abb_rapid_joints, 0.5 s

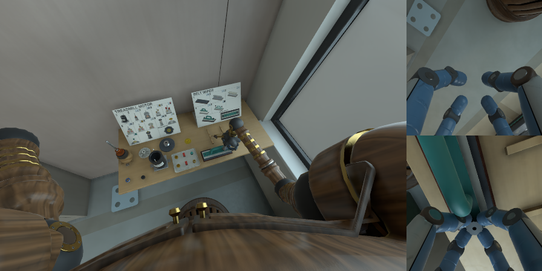R joints 84 24 -100 103 25 -98 76, 535 -286 874, 0 0 -100, 57 -82 0, 20, tips 0 -19 178, 20 0 178, 0 20 178, -20 0 178. L joints 37 75 99 140 -74 -96 -88, -8 594 1174, 0 0 -100, 0 -100 0, 40, tips 0 30 179, 30 0 179, 0 -29 179, -30 0 179. Torso joints 569. Base. Head -10 58. Camera 101 -10 1799, 52 -10 -85, -18 -98 0
T_ROB_R: MoveAbsJ [84.4,24.5,-100.0,103.4,24.5,-97.9,75.6], vmax, fine, tool0;
T_ROB_R: g_MoveTo 19.6;
T_ROB_R: Set_thumb [0.0,-19.2,177.5];
T_ROB_R: Set_index [19.5,-0.2,178.3];
T_ROB_R: Set_middle [0.2,20.0,177.9];
T_ROB_R: Set_ring [-19.5,0.0,178.3];
T_ROB_L: MoveAbsJ [37.2,75.4,98.6,139.8,-74.1,-95.9,-87.5], vmax, fine, tool0;
T_ROB_L: g_MoveTo 39.5;
T_ROB_L: Set_thumb [0.0,29.8,179.1];
T_ROB_L: Set_index [29.6,0.0,178.7];
T_ROB_L: Set_middle [0.0,-29.3,178.7];
T_ROB_L: Set_ring [-29.6,0.1,178.6];
Set_torso [568.9];
Set_base [0.0,0.0,0.0];
Set_head [-10.4,58.0];

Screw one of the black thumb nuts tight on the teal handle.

T_ROB_R: MoveAbsJ [84.5,24.4,-100.1,103.1,24.3,-97.8,75.7], vmax, fine, tool0;
T_ROB_R: g_MoveTo 25.0;
T_ROB_R: Set_thumb [0.0,-22.5,177.1];
T_ROB_R: Set_index [22.6,-0.1,178.1];
T_ROB_R: Set_middle [0.2,23.2,177.6];
T_ROB_R: Set_ring [-22.5,-0.1,178.0];
T_ROB_L: MoveAbsJ [37.2,75.4,98.6,139.8,-74.2,-95.9,-87.5], vmax, fine, tool0;
T_ROB_L: g_MoveTo 40.0;
T_ROB_L: Set_thumb [0.0,29.9,179.3];
T_ROB_L: Set_index [29.9,0.0,178.8];
T_ROB_L: Set_middle [0.0,-29.7,178.9];
T_ROB_L: Set_ring [-29.9,0.0,178.8];
